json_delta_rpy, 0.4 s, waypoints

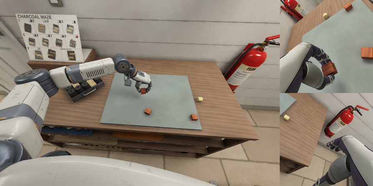R 360 -517 262, 0 0 -100, 100 0 0, 96, tips 15 -12 123, 21 106 124, 4 106 125, -13 107 122, -28 104 102. L 535 80 93, 0 0 -100, -36 93 0, 25, tips 15 -25 124, 24 -65 126, 7 -65 126, -10 -40 59, -21 -40 54. Base. Head 12 52. Camera 123 15 599, 60 13 -79, 21 -98 0

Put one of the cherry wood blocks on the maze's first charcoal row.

{"right": {"position": {"x": 0.0, "y": 0.5, "z": 0.5}}, "left": {"position": {"x": 27.3, "y": 99.4, "z": 15.8}, "rotation": {"roll": -0.1, "pitch": 0.2, "yaw": 8.2}, "grip": 0.10, "thumb": {"thumb_x": 1.5, "thumb_y": -16.6, "thumb_z": -4.4}, "index": {"index_x": -1.3, "index_y": 9.2, "index_z": -2.4}, "middle": {"middle_x": -0.5, "middle_y": 9.1, "middle_z": -3.2}, "ring": {"ring_x": 0.0, "ring_y": -1.3, "ring_z": -2.6}, "little": {"little_x": -0.2, "little_y": -1.8, "little_z": -3.1}}, "base": {"forward": 0.0, "left": 0.1, "turn_left": 0.0}}
